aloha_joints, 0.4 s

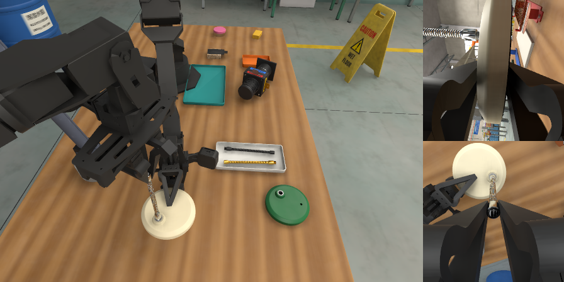R joints 59 7 74 0 102 -111, 261 -145 265, -1 -3 -100, -19 -98 4, 9. L joints 69 37 106 -1 -56 92, 271 -105 106, 33 -94 6, 0 -6 -100, 17. Camera 408 -330 585, -15 65 -75, 97 24 1
[1.212, 0.644, 1.847, -0.026, -0.982, 1.605, 0.26, 1.021, 0.116, 1.287, -0.006, 1.775, -1.934, 0.14]

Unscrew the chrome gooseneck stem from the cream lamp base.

[1.212, 0.644, 1.848, -0.026, -0.980, 1.605, 0.19, 1.021, 0.116, 1.287, -0.006, 1.779, -2.799, 0.43]
